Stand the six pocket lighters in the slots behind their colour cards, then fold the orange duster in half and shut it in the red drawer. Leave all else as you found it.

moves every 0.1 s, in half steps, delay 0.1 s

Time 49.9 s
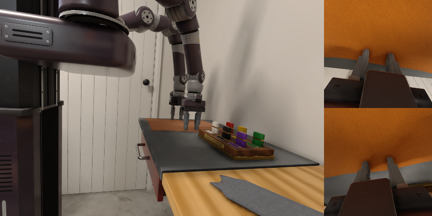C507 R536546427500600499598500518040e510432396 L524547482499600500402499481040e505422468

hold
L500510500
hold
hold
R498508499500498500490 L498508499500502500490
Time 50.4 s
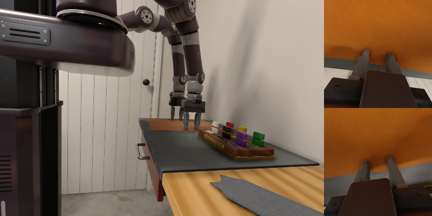C507 R536546427500600499598500518040e510433396 L524547482500600500402500481040e505424469

R498508499500496500490 L498508499500504500490
R499508497501498498490 L501506498499502502490
R499508497501502498490 L501506498497500501490
R501508498500502500490 L498506499498498499490
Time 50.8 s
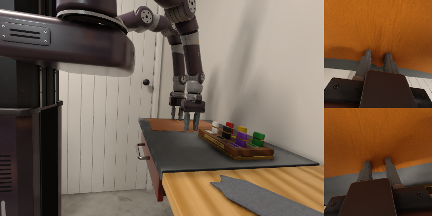C507 R535546427500600499598500520031e510433396 L524547482500600500402500482029e505423468

R503508499500502500490 L496506498500496500490
R501508498501504498490 L499506497499496502490
R499508497501504498493 L501506498499498502493
R499508497500502500493 L499506497500498500495
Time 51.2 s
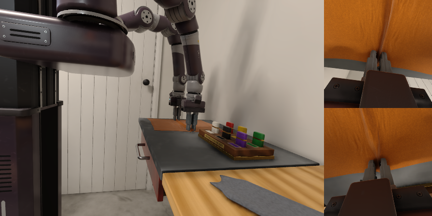C507 R535546427500600499598500517014e510433396 L524547482500600500402500480010e505423469

R501508498
hold
hold
hold
R499486497 L501486498
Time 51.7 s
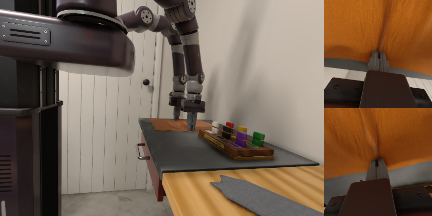C507 R535546427500600499599500517005e510433396 L524547482500600500402500479003e505423469

R499462497500498500500 L501462498500502500500
R500432500500496500495 L499430497
R498410499 L496410495500498500500
R497402496500496500500 L493404496
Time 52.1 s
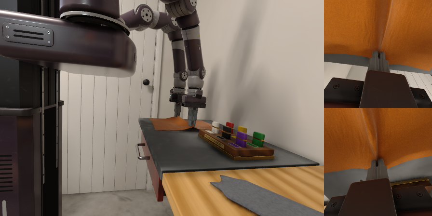C507 R536539427500600499598500518002e509426395 L524539482500600500402500480003e503416467

R499404497500496500500 L495404497500496500500
R502404501500496500500 L496404498
R500406500500496500500 L496404498499496502500
R496408498499496502500 L493406496499496502500
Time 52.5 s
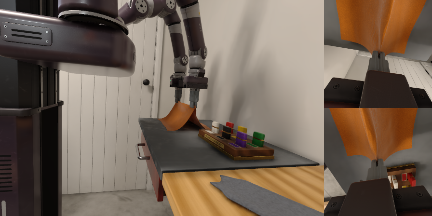C507 R536518427501600500598499521002e506411390 L523518481501600501403501478003e495400462

R488418496499496502500 L484418492498496504500
R466468491498498504500 L465466488497498505500
R446522487 L444520486498498508500
R440550486500500504500 L438550485498500508500
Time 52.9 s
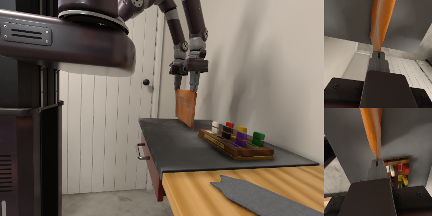C507 R532504427499600499597501523002e501401386 L520504480499600499403499475003e487389458

R440554484499500506500 L441556487498500508500
R441556482 L440554484498500508500
R443554483500500504500 L441552482500500509500
R441554482500500504500 L440554484500500509500
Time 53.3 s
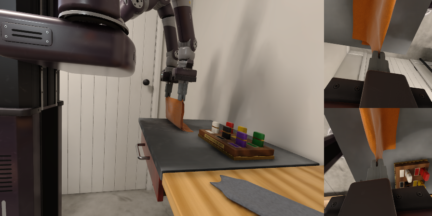C507 R520515424497600498597504523002e498404389 L507516477493600498403492475003e489394462

R440556484500498504500 L440556484498500508500
R442554485500500504500 L442554485498500508500
R440554484500500504500 L442552485500500509500
R440554484500500504500 L442552485501500507500
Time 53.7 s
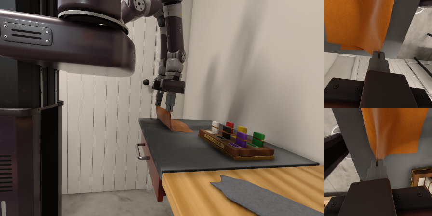C507 R507528421493600497597507523002e495410393 L494528474486599496404486475003e492403467

R443552483500500504500 L442552485499500506500
R448548486500500504500 L447548485499500506500
R456540488500500504500 L456538488501500507500
R467528489 L468526492
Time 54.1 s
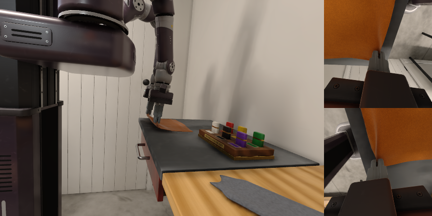C507 R495539418491599496597510523002e491417398 L482540471481598495405480475003e490414471

R480518491501500503500 L479516493501500503500
R489508494
L496500498
hold
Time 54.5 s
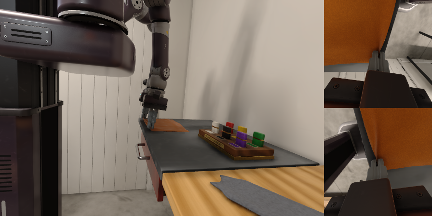C507 R490544416489599496597512523002e489421400 L477544470479598495406478475003e488419470

hold
hold
R499500497500500500522 L499498497500500500521
hold
R498498499
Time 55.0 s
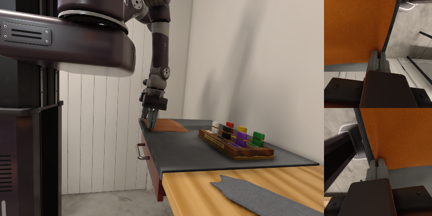C507 R491544416489599496597512523020e489421400 L477544470479598495406478475020e488419470

hold
hold
R497480496 L496480498
R497458496 L496456498
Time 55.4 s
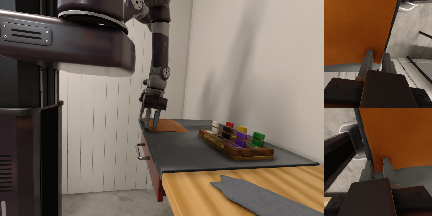C507 R490544416489599496597512523024e489421400 L477544470479598495406478475024e488419470

R506436485 L511434488501500498500
R521422470501500498500 L530422478501500494500
R543442448502500496500 L560440464501500489500
R563474429500500496500 L586472453502502488522
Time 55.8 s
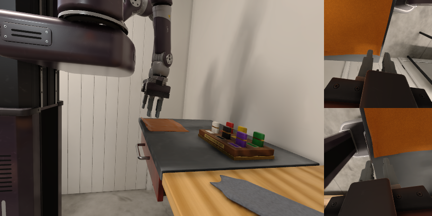C507 R494530412490599498597510523024e489409394 L482530467482598496405482475024e488406466

R575492420498500495500 L599492446503500486500
R578496417499500493506 L603496446501500485500
R577498416501500494500 L596496447501500485500
R574498417501500494500 L587496451501500485500
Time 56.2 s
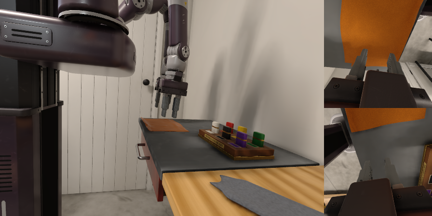C507 R510528396493600498597507523030e499404383 L504527457492600498404491475046e499401455

R573498414499500493500 L566496461500500487500
R575496415499500493500 L546496473500500491500
R572496421499500493500 L524498485
R568498428499500493500 L508498493
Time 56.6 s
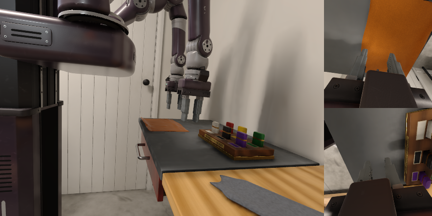C507 R526527378497600500597503523030e510403370 L517527450499600500403499475046e503401446

R551498443498500495500 L501498498501500498500
R532498461
R518498478499500497500
hold
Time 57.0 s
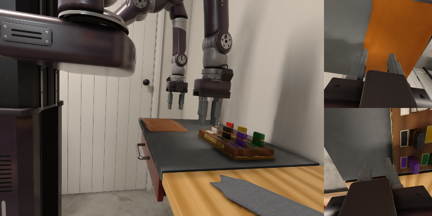C507 R536527368499600500597501523030e516403360 L518527450500600500403500475046e504401445

hold
hold
hold
hold
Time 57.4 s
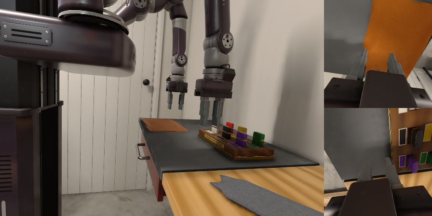C507 R536527368500600500597500523030e517403360 L518527450500600500403500475046e504401445

B496501500
B488504501
B477507501
R491496500 B467510501
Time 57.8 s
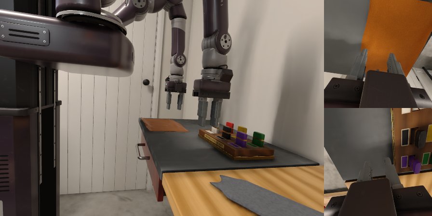C507 R534527368500600500597500523030e514403360 L515527450499600500403499475046e501401445

B458512501
B451515502
B445517502
B441518502
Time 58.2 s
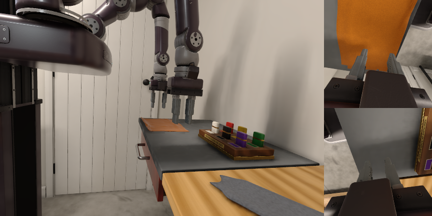C507 R513527370500600500597500524030e496403361 L493527452500600500403500474046e483401447

B438518502
B436519503
B437519503
B439518502
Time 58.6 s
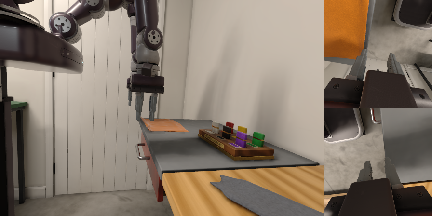C507 R484527372500600500597500524030e468403364 L464527454500600500404500474046e454401449

B443517502
B449515502
B456513502
B464511501
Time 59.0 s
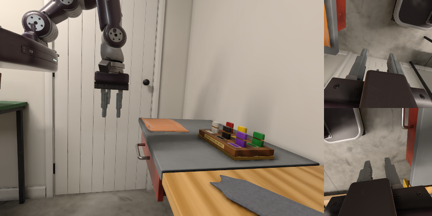C507 R461527374500600500597500525030e443404366 L441527456500600500404500473046e428401451

B473508501
B483505501
hold
hold
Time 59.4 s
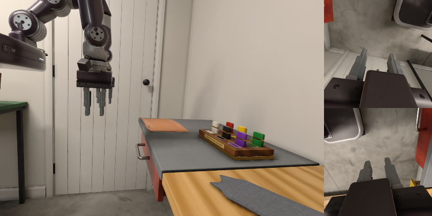C507 R448527375500600500597500525030e430404366 L427527457500600500404500473046e415401452

hold
hold
hold
hold
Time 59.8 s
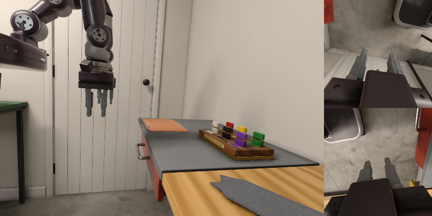C507 R449527375500600500597500525030e430404366 L429527457499600500404499473046e415401452

R505508512498502492500 L508500502
R518520526494506485500 L522502506
R526532544492510477500 L537506512
R531540554490512469500 L548508516
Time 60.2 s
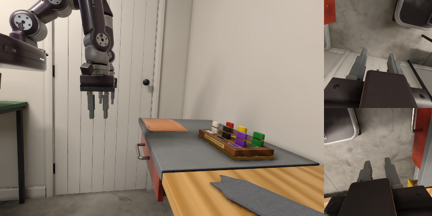C507 R451530379507600497597494523030e429406369 L432527458499600500404500473046e415402452

R532540557489512466500 L556508518
R532538557489510466500 L563508519
R533540555486510467500 L565508519
R533540555486510467500 L565510519
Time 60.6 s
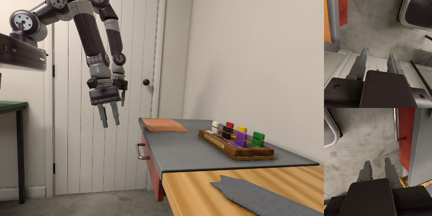C507 R459540391530594486595473517030e417422376 L445530462499600500404499473046e419407453

R532540557486508467500 L564510518
R534540558484506468500 L564508518501498498500
R535542556483504470500 L563508519
R536546550483504472500 L564508520
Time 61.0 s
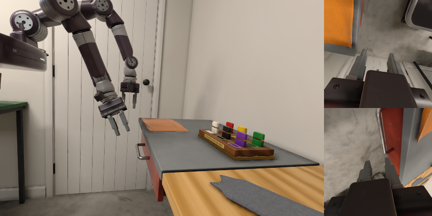C507 R467549404549583473587453516030e413442387 L459532466499600500404499472046e423415454

R544558525487502479500 L562508517
R550566501492500486500 L558508515
R543554485 L550506512
R531540481 L538504510
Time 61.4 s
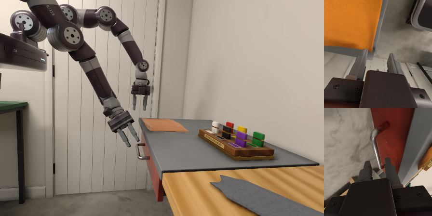C507 R477562409559573465580444519030e415465394 L473534471499600500404499472046e427425456

R523530483501500498500 L526502508
R518522485501500498470e517522498 L516500504e502516501
R509512492
R501506494 L501498498
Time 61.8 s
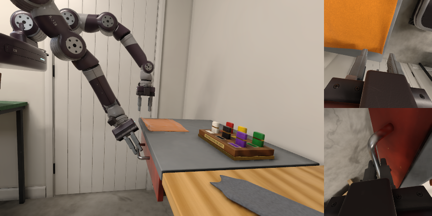C507 R482568406560572465580443519012e418473392 L478535472500600500404500472046e429431456

hold
hold
hold
hold
hold
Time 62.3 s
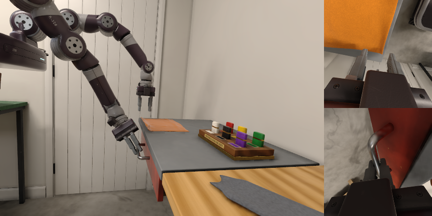C507 R482568406560572465580443518012e418473393 L478535473500600500404500472046e429431456

hold
L501498498
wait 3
R491504492
R475504488499498502500
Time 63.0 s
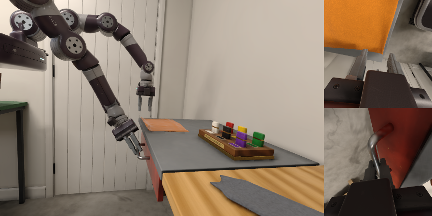C507 R482568406560572465580442518012e418473393 L478535473500600500404500472046e429431456

R446504481497498505500
R418506474497498510500
R400506469496498516500 L495494497
R401506467494498519500
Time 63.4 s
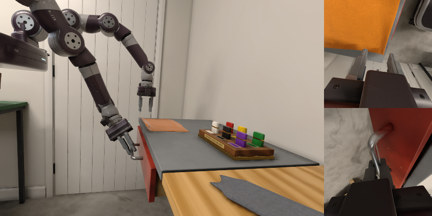C507 R473568404559573466580444518012e414468393 L479535473500600500404500472046e429431456

R403506468492500523500
R403508468491500525500
R401508465491498525500
R399508464490498526500
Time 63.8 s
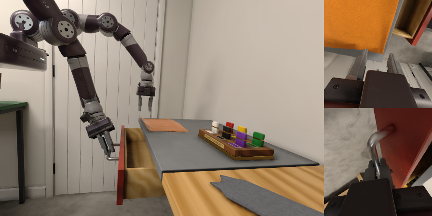C507 R453568400548580465587456520012e408460394 L478535473500600500404500472046e429431456

R400508462488498525500
R402508463489498524500
R407506461489498524500
R418506463488498521500
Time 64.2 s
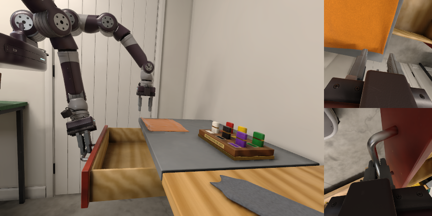C507 R432568395535586462594472521012e402453397 L478535473500600500404500472046e429431456

R438506467489498515500
R458506472491498511500
R477506476
R491506479494498503500
